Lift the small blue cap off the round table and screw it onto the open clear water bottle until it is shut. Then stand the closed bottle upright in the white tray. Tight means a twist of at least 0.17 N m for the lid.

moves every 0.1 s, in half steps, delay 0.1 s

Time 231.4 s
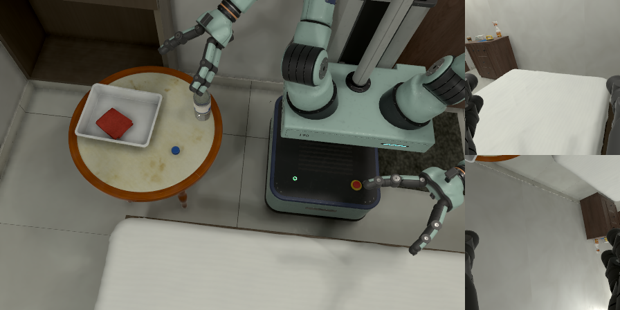C565 R473717420435552445555483418152t500408677i515590678m485590678e579682523 L604726321411514456457512590152t500592677i515409678m485409678e696650402

hold
R498508502502498498500t500504500i500497500m500497500 L489506509500502496500t500496500i500504500m500504500
R494524504506498496500t500507500i500493500m500493500 L472518526503508490500t500493500i500508500m500508500
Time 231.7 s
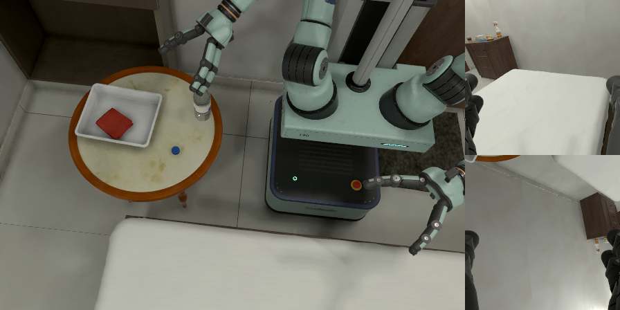C565 R473718420435553445556484418152t500409677i515590678m485590678e578682523 L604727322411515457458512590152t500591677i515410678m485410678e696650402

R488540507510496495500t500510500i500490500m500490500 L451530545505512484500t500490500i500510500m500510500
R483552509514494493500t500510500i500490500m500490500 L436538558505516478500t500490500i500510500m500510500
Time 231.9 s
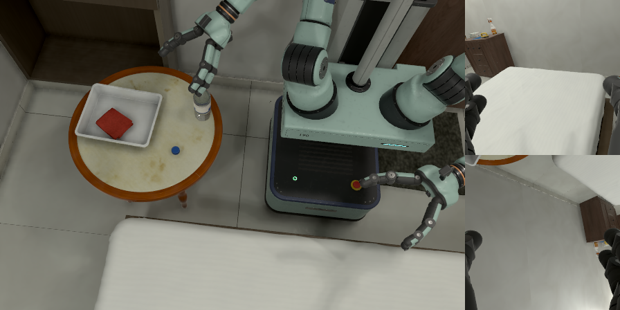C565 R472722421437556446556485419145t500415677i515583679m485583679e576681523 L599730326410520461462513592145t500585677i515417678m485417678e694649402

R481562511517492491500t500509500i500490500m500490500 L428544568506520476500t500491500i500510500m500510500
R479570511519492491500t500507500i500489500m500489500 L423546571508522476500t500493500i500511500m500511500
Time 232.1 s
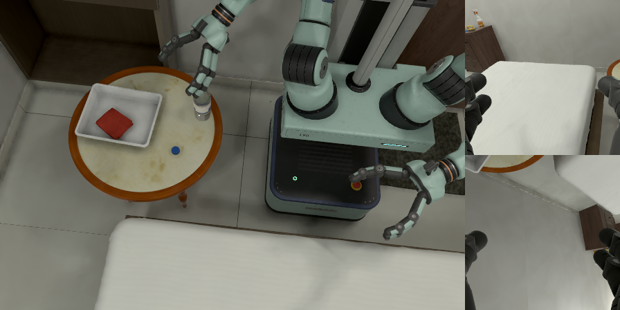C565 R470728422440560448558488420133t500422677i515577679m485577679e572680523 L591734333410528467470514594132t500579677i515424678m485424678e692649402

R479574511519492489500t500506499i500490499m500490499 L425548569508524476500t500494500i500511500m500511500
R479574511519490489500t500506499i500490499m500490499 L425548571507526478500t500494500i500511500m500511500
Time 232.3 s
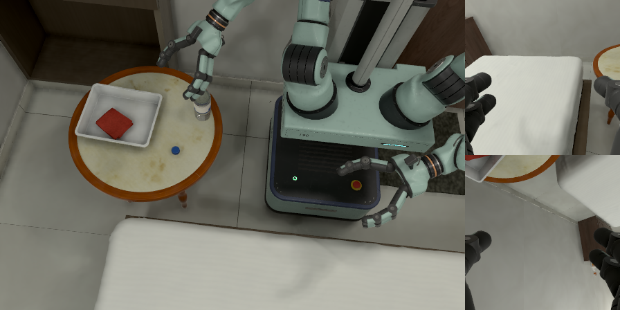C565 R468736423444566450560491421122t500426677i515570678m485570678e567678522 L584740341410536475479513597122t500575677i515430678m485430678e688649401

R479574511519490489500t500506500i500490500m500490500 L423548571507526480500t500493500i500510500m500510500
R481574511519490489500t500507500i500489500m500489500 L423548571507526480500t500493500i500504500m500504500e435504480
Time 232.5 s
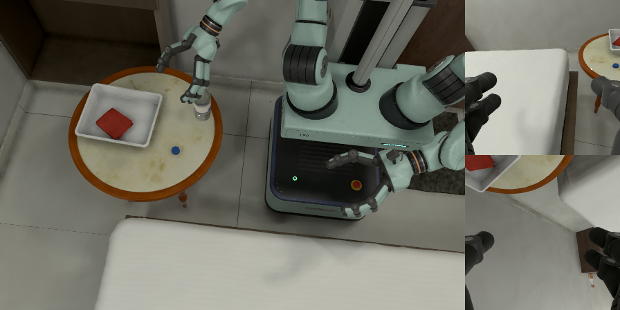C565 R465744424449571452563494423112t500429677i515564678m485564678e562677521 L576745348411543485489512599111t500571677i515437678m485437678e682649398

R483574509519490489500t500508500i500488500m500488500 L425550571507526482500t500492500i500504500m500504500e429506477
R481576509519490489500t500509500i500490500m500490500 L425550571507528484500t500499500i500501500m500501500e428512473
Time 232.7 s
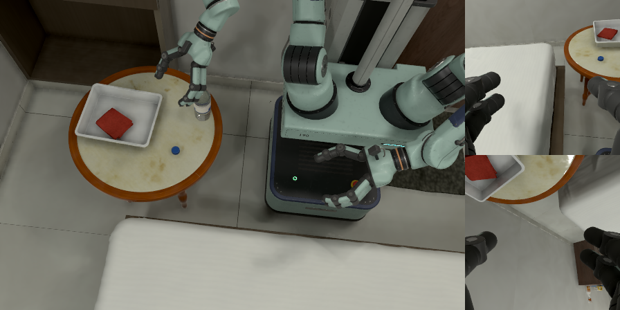C565 R464752425453576455566496425101t500434677i515557678m485557678e556675519 L568750356413549494499510599105t500566677i515438678m485438678e675650396

R484576507519490489500t500509500i500495500m500495500 L425550571509528489500t500495501i500509500m500509500e426518469
R484576505517488489500t500509500i500497500m500497500 L427550570509528489500t500501500i500501500m500501500e422522469
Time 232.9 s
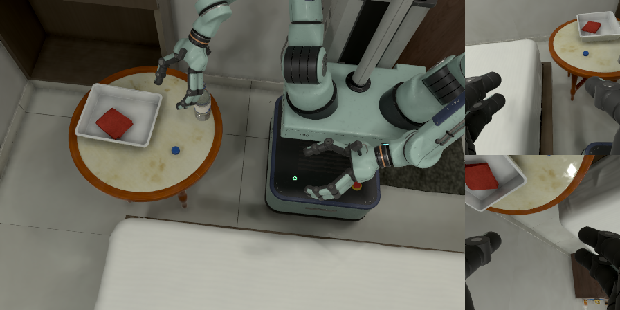C565 R462760426458581458569498428091t500439677i515552678m485552678e549673516 L560756363415553504509507599102t500565677i515441678m485441678e667651393

R486574505517488489500t500509500i500498500m500498500 L427550574507530490500t500497499e418524469
R486576505517488489500t500501500i500495500m500495500 L425550571508530493500t500496499i500501500m500501500e416530469
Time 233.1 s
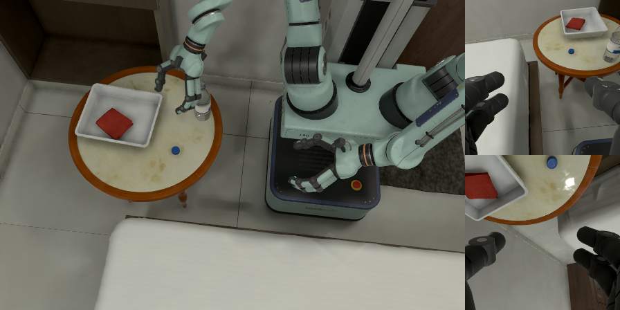C565 R460768427463584461572500431084t500445677i515551678m485551678e542672513 L553761371418556514520504598100t500564677i515442678m485442678e659654390

R490576501517488489500t500512499i500487499m500487499 L425550571508530495500t500497500i500498500m500498500
R492576499515488489500t500502500i500500501m500500501 L427550572510528497500t500498500i500499500m500499500
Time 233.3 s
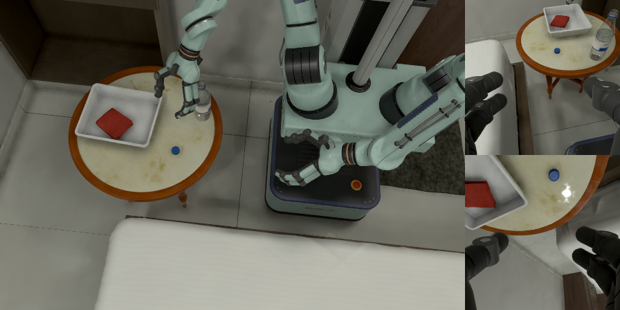C565 R459776427468588464575500434078t500447677i515547678m485547678e534672509 L545766379422557525530500595097t500561677i515442678m485442678e650658387

R494576498515488489500i500503500m500503500 L427550572510528499500
R496578496515488489500 L427552574510528499500
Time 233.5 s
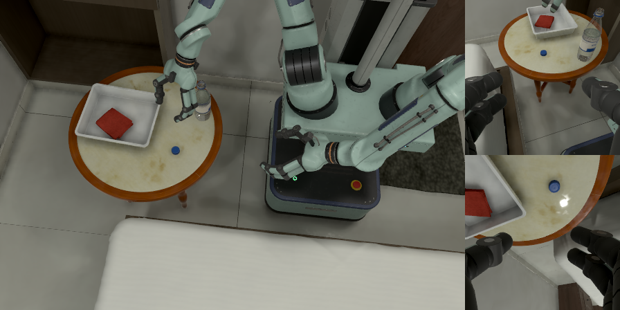C565 R459784427474591467578501438075t500450677i515547678m485547678e526671505 L537771387425557535540496592097t500561677i515441678m485441678e641663384

R499578490513488489500 L427552574510530501500
R505576486513488489500e422518459 L427552572512528503500
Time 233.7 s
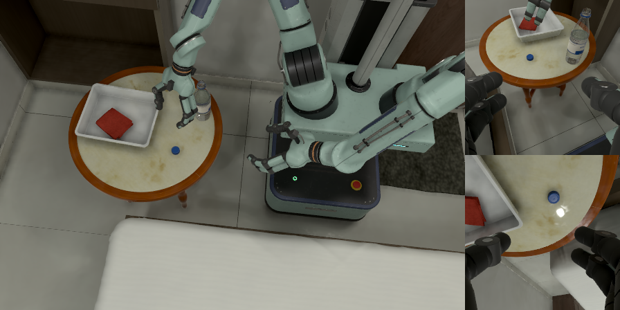C565 R459793426479593471581500441079t500448677i515550678m485550678e518672500 L530777395430556544549493587097t500561677i515441678m485441678e631669381

R509570483511488491500e430520460 L427552572512528505500
R513562481508490493500e439516458 L429552572512526505500
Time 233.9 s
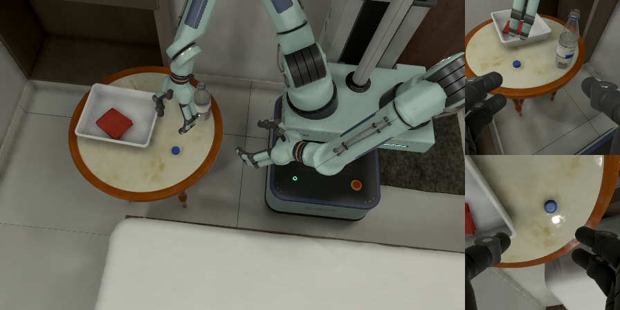C565 R460800425483595474584499445079t500448677i515550678m485550678e511674496 L522782403434553554558490581097t500561677i515441678m485441678e622677379

R515552481506492494500 L438544564512522507500
R515542483506492494500 L449536551510518507500
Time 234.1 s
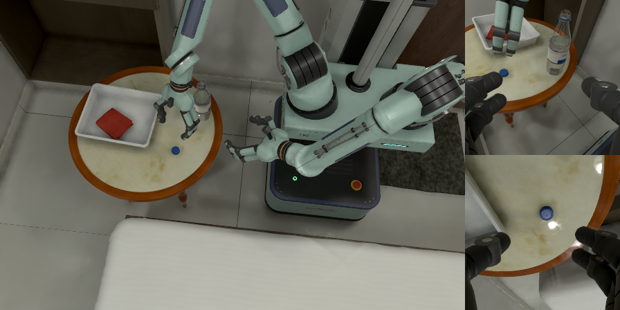C565 R461806423486596475585499448079t500448677i515550678m485550678e505676492 L515787410438550561565488575097t500561677i515441678m485441678e614685378

R509526489 L468524532506512504500
R504512494
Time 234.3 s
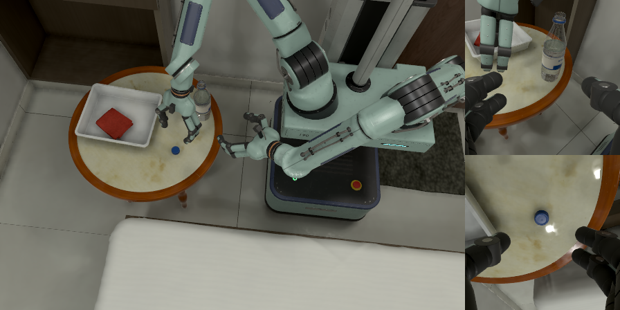C565 R462809421488597477586498450079t500448677i515550678m485550678e502677490 L512790414441547566569487571097t500561677i515441678m485441678e610690378

L498500502
hold
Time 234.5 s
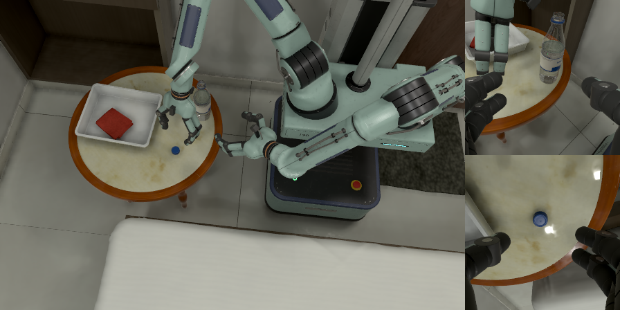C565 R463810421488597477586498449079t500448677i515550678m485550678e502678489 L511790414441547566569487571097t500561677i515441678m485441678e609690378

L500500500
R498502498502500498500t500502500i500498500m500498500
R495512492510500495500t500506500i500494500m500494500
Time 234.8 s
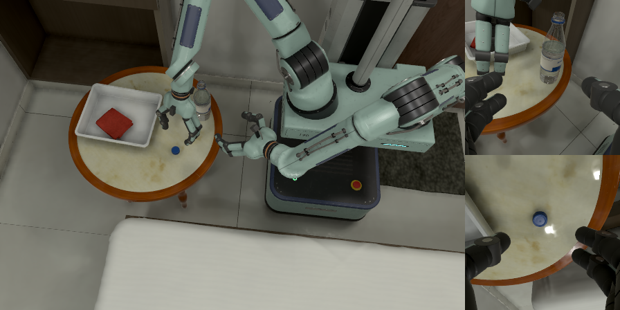C565 R463810421488597477586498449079t500448677i515550678m485550678e501678489 L511790414441547566569487571097t500561677i515441678m485441678e609690378

R489528485517500491500t500509500i500491500m500491500
R483540479521500491500t500511500i500489500m500489500e436546464
